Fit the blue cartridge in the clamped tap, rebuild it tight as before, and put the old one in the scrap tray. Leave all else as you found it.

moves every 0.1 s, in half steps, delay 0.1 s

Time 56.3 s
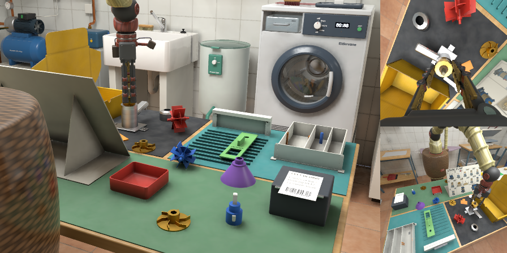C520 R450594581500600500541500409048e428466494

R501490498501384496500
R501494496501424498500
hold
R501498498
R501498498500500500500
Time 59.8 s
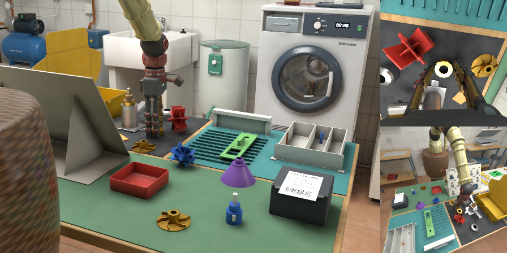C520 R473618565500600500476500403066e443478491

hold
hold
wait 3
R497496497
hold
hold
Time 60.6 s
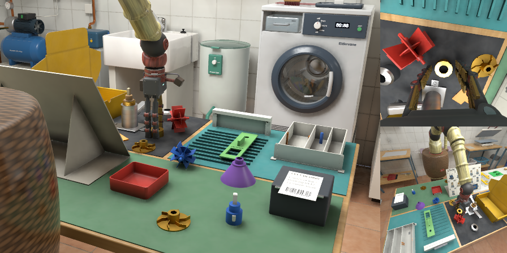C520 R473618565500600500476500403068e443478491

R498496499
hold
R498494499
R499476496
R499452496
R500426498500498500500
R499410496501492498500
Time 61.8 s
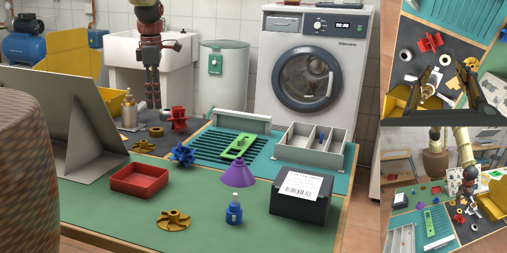C520 R472591565505600506506506400068e438454484

R424442544506416480500
R408458556505414478500
R409472558505420478500
R432508543504440483500
R458544524502462489500
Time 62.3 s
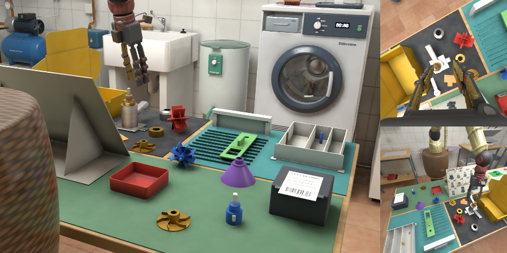C520 R452577578514597520575502434050e423445483

R483564508501484496500
R498560500502496500500
R503544497
R501528496502500501460
R499512496500500500460
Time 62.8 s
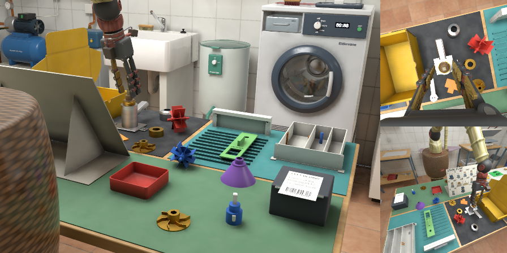C520 R449591581515596522583500444050e422454488

R501502496500500500460
R501496498
hold
hold
hold
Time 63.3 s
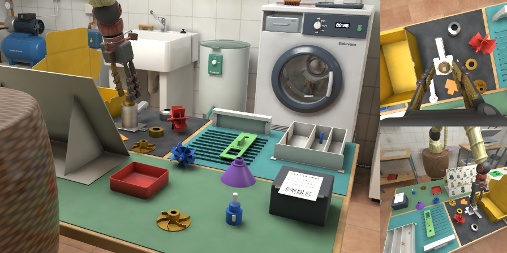C520 R449592580515596522583500444050e422454488

R501496498500500500460
R501496498500500500460
R500496498500500500466
hold
hold
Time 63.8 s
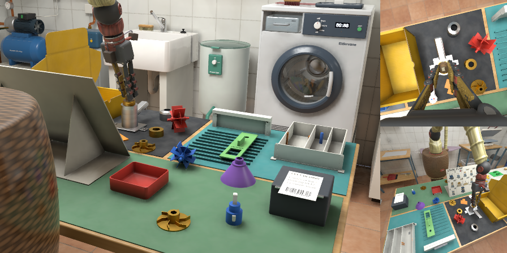C520 R449592580515596522583500444023e422454488

R500496498
hold
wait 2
R500488498
R500478498
R500462498
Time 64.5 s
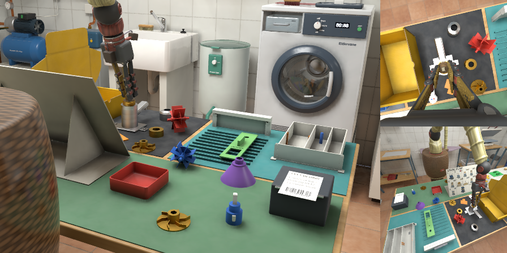C520 R449592580515596522583500444022e422454488

R501446496
R507438478502502500500
R518442455502504501500
R534466426500508502500
R548488407498510500500
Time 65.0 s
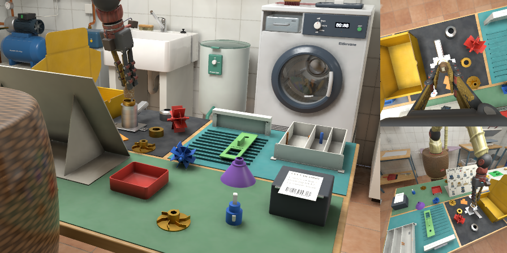C520 R450581576515596522582500443022e422444482

R551506394498510500500
R551504394498510500500
R547502393498512500500
R547502393498514499500
R545502393500514498500
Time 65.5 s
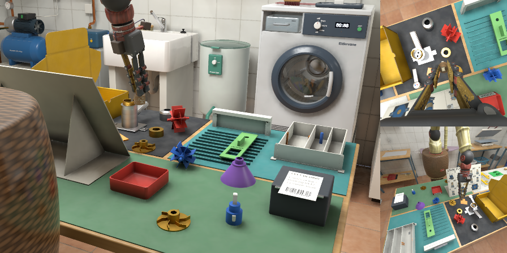C520 R464581548517596521575501434022e430432468

R545502393500514500500
R542502391498514500500
R540502390498514500500
R536502391498516500500
R531500388498516500500
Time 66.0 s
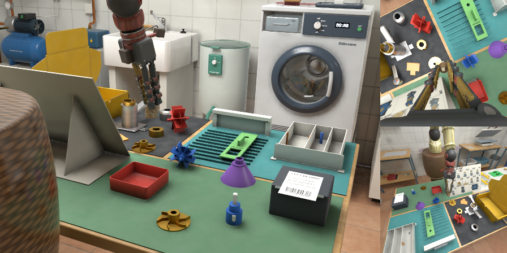C520 R475582520519596519567501426022e436426455

R527500387498516499500
R521498386498516499500
R506498386500514500500e500488447
R490498387500512500500
R466500391498510500500
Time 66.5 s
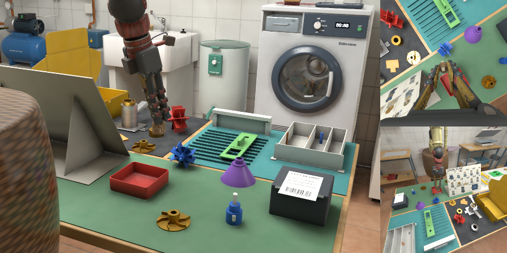C520 R480582491521596516556501417022e436422439

R451504403
R453532431
R466560459
R484562483
R495542497
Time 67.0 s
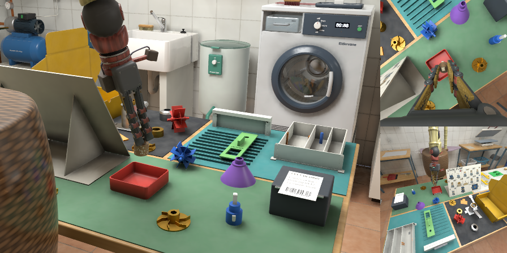C520 R470591472522597514553500415022e429431428

R500518500
hold
hold
hold
R497512507
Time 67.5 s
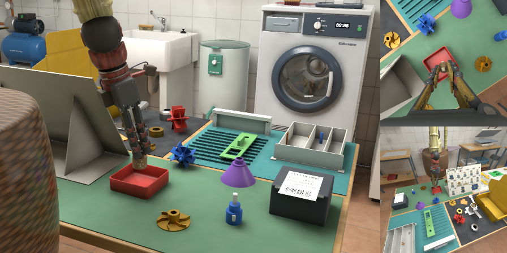C520 R470595472522597514553500415022e428433428

R495532514
R495550514
R496556511
R497546505
R498530499e502530508
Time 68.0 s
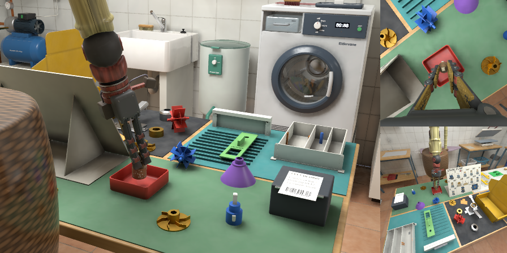C520 R470606476522597514553500415022e429445431

R499514496
R500506498502500500510
R500504498500500500509
hold
hold
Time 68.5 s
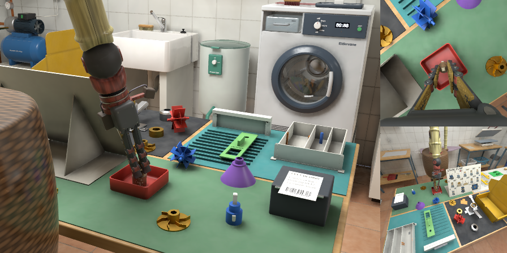C520 R470609476522596514553500415022e430447431

hold
hold
R500494498
hold
hold
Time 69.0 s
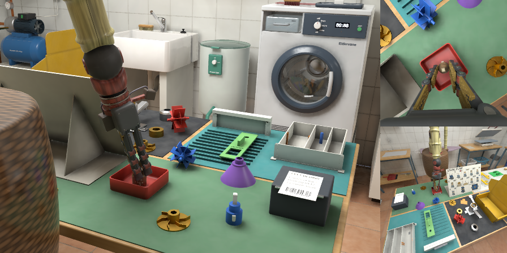C520 R470610476522596514553500415032e430447431

hold
R498478499
R498456499
R500430498
R503416493
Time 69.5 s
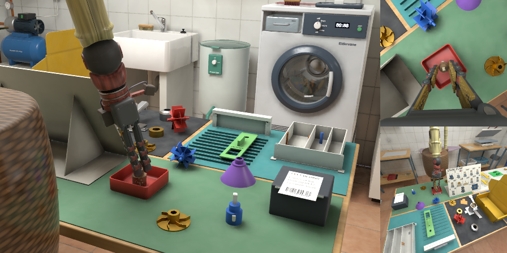C520 R469604476522596514553500415032e429440431

R517410486500506500500
R536420471502512501540
R560448451502522501540
R580474436504528501540
R588490428504530501540
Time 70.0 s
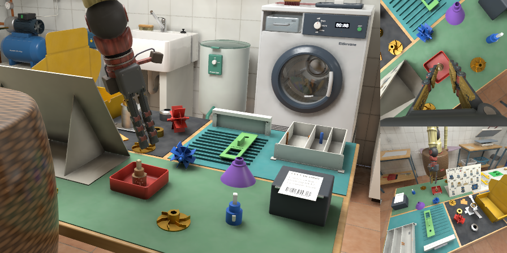C520 R476587470523596514546502411032e432425427

R591494425504530499540
R591496425504530499540
R591496425504530499500
R590498428504528499500
R586504430503526497500
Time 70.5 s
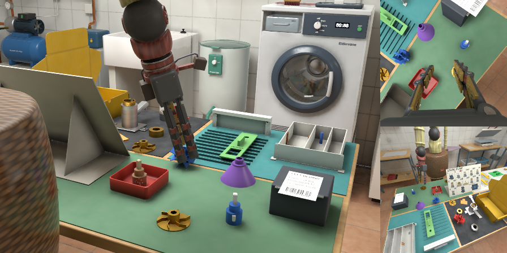C520 R502586450526596512519507402066e450424419

R576522439503522497500
R560538449503518497500
R535542467503512497500
R515532486
R501516498
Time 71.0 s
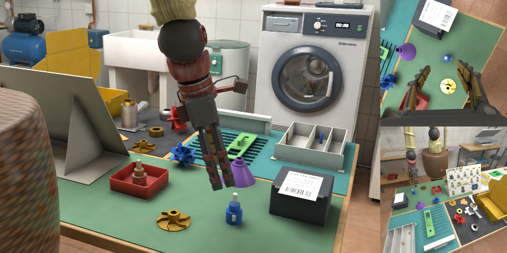C520 R517594439528595512505511401077e458431415

hold
hold
hold
hold
hold
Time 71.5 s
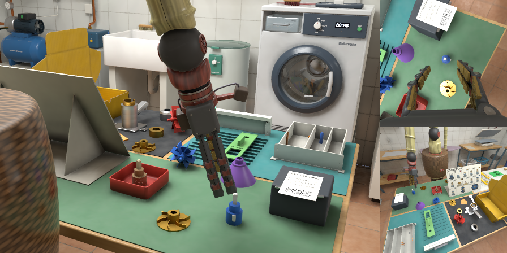C520 R517596438529595512504511401077e457434414

R500496498
R500496498
hold
hold
R500496498500502498500
Re498504499
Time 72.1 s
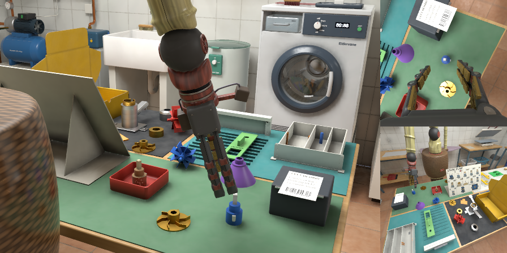C520 R517596438529595512504511401077e457434414

R497496497e500502502
Re507500503
Re505502503
R500500498499500502474
R506504499496500507500
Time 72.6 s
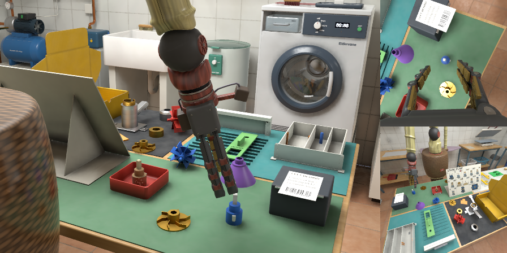C520 R517596438529595511504511401077e458434415

R516510498492500516500
R527522500488500529500
R533534500486500538500
R533550499485500542500e557574513
R527574500487500542500
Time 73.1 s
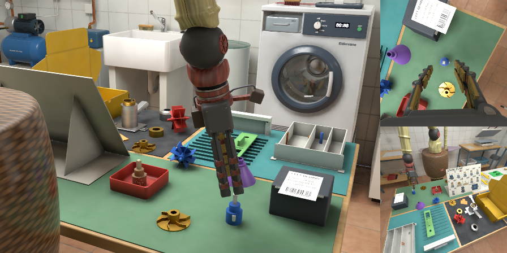C520 R523595438519598504502504400054e478430422

R498584509495498538500
R502544524
R498530509
R500516500501500498460
R500506498501500498460
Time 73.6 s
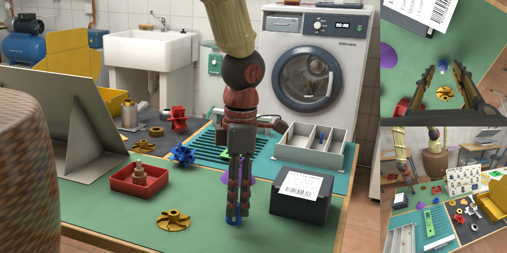C520 R525611439500600500503500400051e482447423

R500498498500500498460
hold
R500496500500500500500
R498498500500500500460
R498498499500500500461
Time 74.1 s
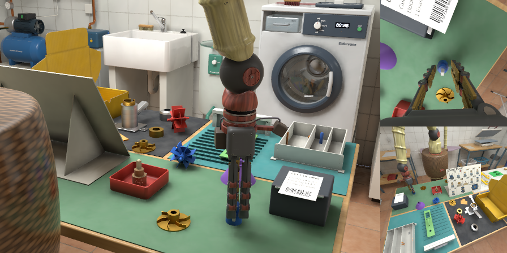C520 R525612439500600500503500400040e482447423

R498496499
hold
hold
hold
hold
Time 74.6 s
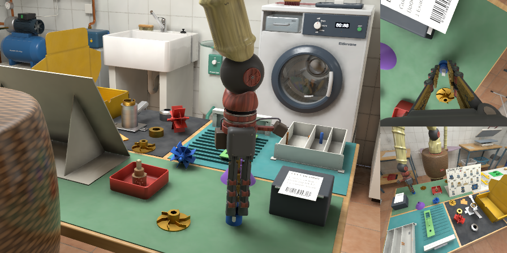C520 R525612439500600500503500400023e482447423

R498482499
R498462499
R498436499
R498416499
R496406501500502500500
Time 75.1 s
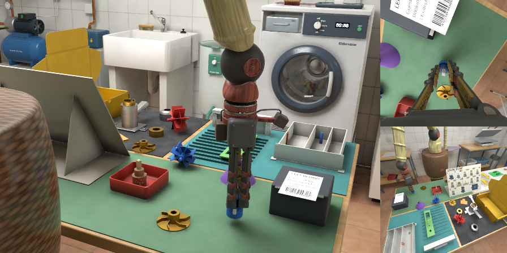C520 R525605439501600500503500400023e479442422

R492406508500508502500
R477422534500524502500
R466440564500540502500
R452466585500554502500
R447484597502560501500
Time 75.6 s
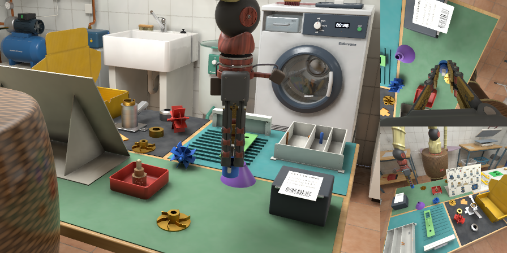C520 R521585446500600500487500401023e468427422

R445494599504564501500
R445494599504564501500
R445494597504564501500
R445494597502566501500
R445494599502566501500
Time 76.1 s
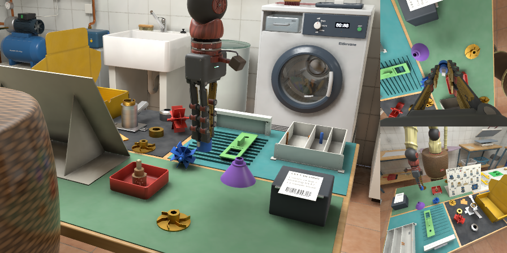C520 R506583473501600500432500427023e458427438

R446494601502566501500
R446492601504566501500
R445494599504568501500
R445494599504568501500
R445494597503568503500
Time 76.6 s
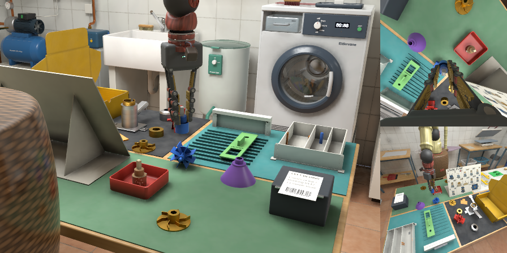C520 R494582497501600500404501473023e451428449

R445492599503570503500
R445492599502570501500
R445494599504570501500
R445494599504572501500
R445494597502572501500
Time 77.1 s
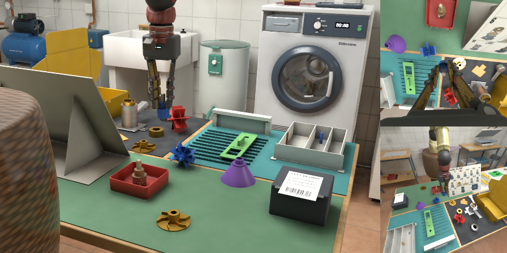C520 R479581525501600500408501540023e442434464

R445492599502574501500
R445492597502574501500
R445492597504574501500
R445492597504574501500
R447492597505576503500
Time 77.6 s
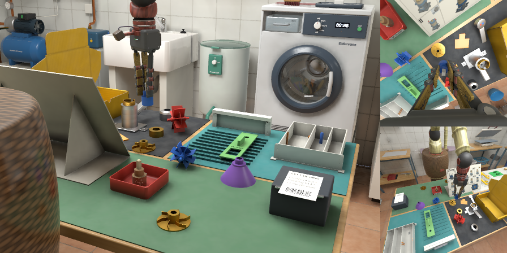C520 R465580551501600500452501588023e434443477

R447492597503576503500
R449494596502576501500
R450500592502572501500
R455510578502564501500
R472520548502542501500
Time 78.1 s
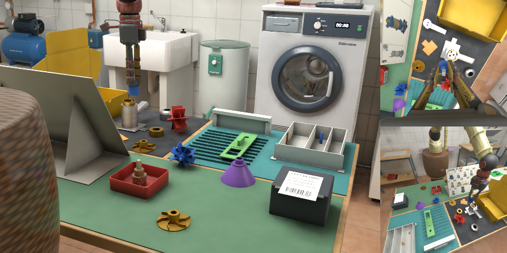C520 R452580577500600499516501599023e428457490

R490524519504520501500
R500514502
R503502495502502500500
hold
hold
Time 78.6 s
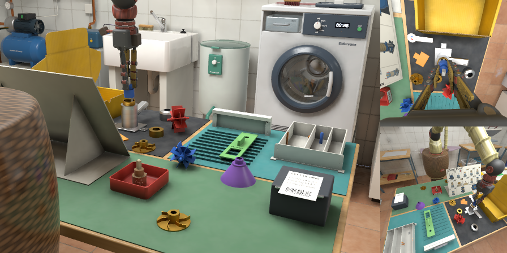C520 R449585581500600501530499595023e427461492

hold
hold
hold
hold
R503496497
hold
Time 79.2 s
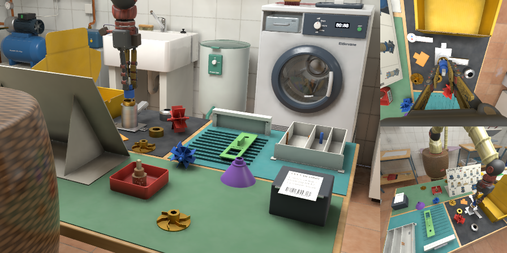C520 R449585581501600500530499595023e427461492

R501496498
hold
R499500496
R499508496
R499512496
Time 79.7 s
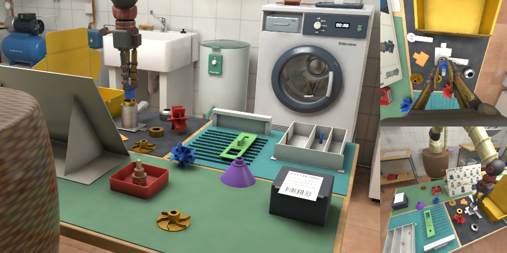C520 R449586581501600500530499595023e427462492

R501512498
R501512496
R501512496
R501514498
R503516497
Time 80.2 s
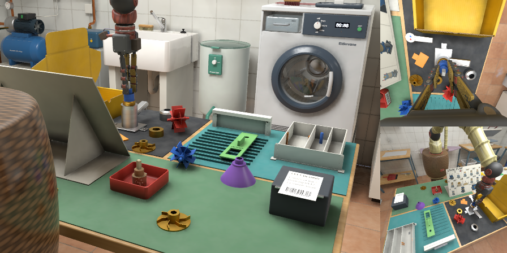C520 R449589581500600500530499595023e427464493

R503506497
R503498497
hold
hold
R501502498500500500500
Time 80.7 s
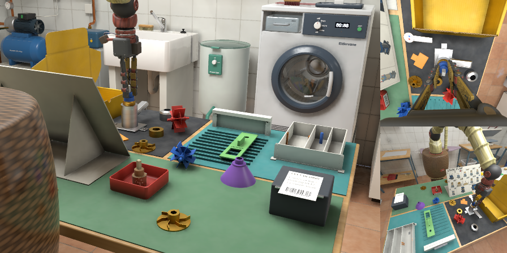C520 R449591581500600500530500595023e427465493

R501510498
R501516498
R501520498
R501528498
R501528498
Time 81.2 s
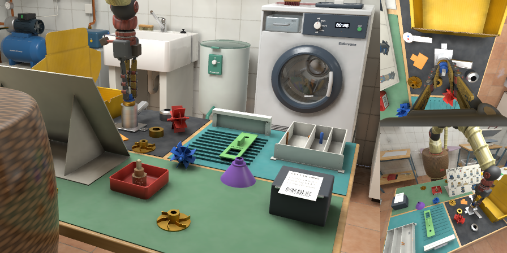C520 R449593581500600500530500595023e428468494

R503532497
R503532497
R501532498
hold
hold
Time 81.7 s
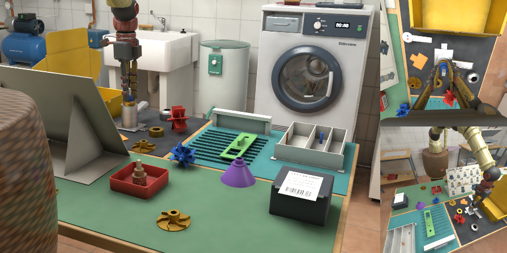C520 R449594581500600499530501595023e428471495

R501522496
R501512496
R501502496
R501494496
R501492496
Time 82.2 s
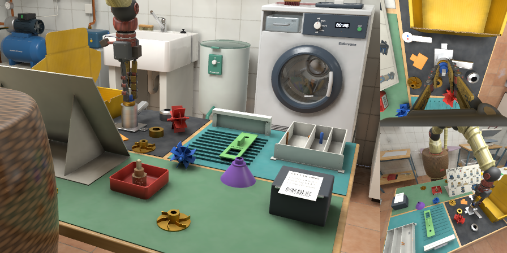C520 R449594581500600499530501595023e428470495

hold
hold
R501492496502500500525
hold
hold
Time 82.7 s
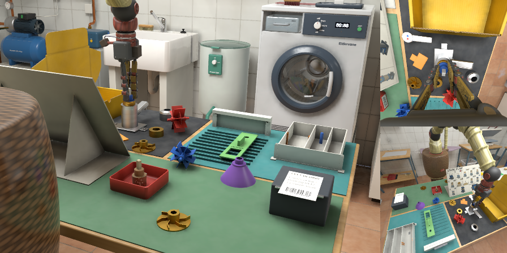C520 R449594581500600500530500595023e428468494

hold
hold
hold
hold
hold
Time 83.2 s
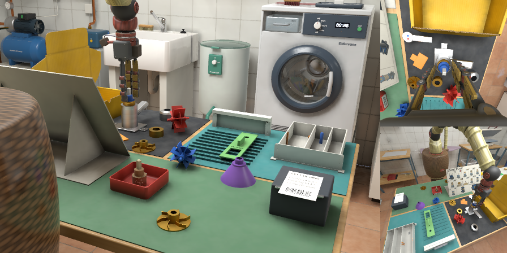C520 R449593581500600500530500595048e428467494

R500486498
R501466498
R501442496500492500500
R504426491500476500500
R506432488500448498528
